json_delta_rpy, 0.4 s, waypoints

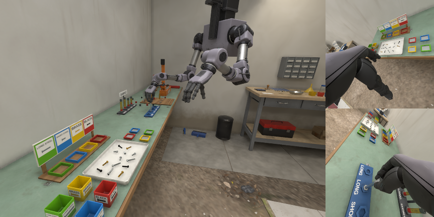R 551 -212 101, 5 0 -100, 85 52 4, 6, tips 15 34 125, 21 55 126, 5 54 125, -11 40 63, -27 38 57. L 592 425 282, 0 0 -100, -100 0 0, 96, tips 15 12 123, 26 -105 124, 5 -106 125, -16 -106 122, -40 -102 103. Base. Camera 1080 1004 464, -45 -84 -31, -88 47 2

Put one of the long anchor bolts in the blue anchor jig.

{"right": {"position": {"x": 0.0, "y": 0.0, "z": -3.0}, "rotation": {"roll": 0.0, "pitch": -0.1, "yaw": 0.0}, "grip": 0.00, "thumb": {"thumb_x": 1.0, "thumb_y": 5.1, "thumb_z": -1.1}, "index": {"index_x": 0.0, "index_y": -3.1, "index_z": -1.1}, "middle": {"middle_x": 0.0, "middle_y": -1.5, "middle_z": 0.0}, "ring": {"ring_x": 0.0, "ring_y": 0.0, "ring_z": -1.9}, "little": {"little_x": 0.0, "little_y": 0.0, "little_z": -0.8}}, "left": {"position": {"x": 0.2, "y": 0.0, "z": 0.1}}, "base": {"forward": 0.1, "left": -0.2, "turn_left": 0.0}}
